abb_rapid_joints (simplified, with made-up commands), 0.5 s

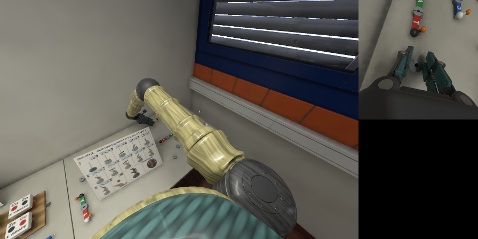R joints 96 8 11 57 -65 -60 -46, 910 -408 32, -6 -64 -77, -100 10 -1, 33. Torso joints 786. Base. Head -42 43. Camera 112 -56 840, 54 -49 -68, -67 -74 0
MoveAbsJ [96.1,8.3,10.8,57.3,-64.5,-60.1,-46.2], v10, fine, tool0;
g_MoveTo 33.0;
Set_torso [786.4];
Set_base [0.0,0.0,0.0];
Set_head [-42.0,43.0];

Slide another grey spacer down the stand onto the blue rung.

MoveAbsJ [98.2,8.4,10.5,59.2,-64.1,-60.4,-46.2], v20, fine, tool0;
g_MoveTo 0.2;
